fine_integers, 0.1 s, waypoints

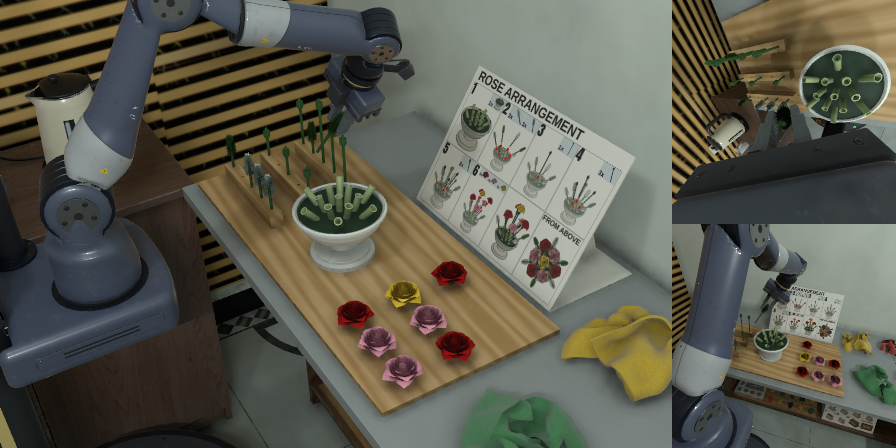R 535 -3 1087, -11 48 -87, 10 -87 -49, 21. Base. Camera -77 -1223 1841, 35 73 -58, 88 -47 -6
53531,-293,108669,-26284,-1743,1135,2080,0,0,0

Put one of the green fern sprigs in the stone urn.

55484,-9303,107669,-25830,-266,1651,48,6,3,0
